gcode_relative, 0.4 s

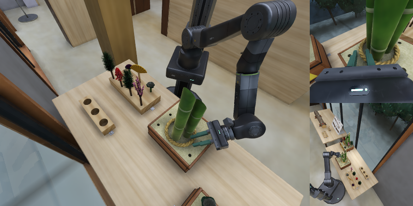R 622 132 149, 40 -81 -42, -90 -44 0, 25. Camera 880 37 736, -55 -19 -82, -33 95 0

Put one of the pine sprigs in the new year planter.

G91 G1 X-65.1 Y13.6 Z23.9 A9.2 B0.6 C-10.8 S25.0
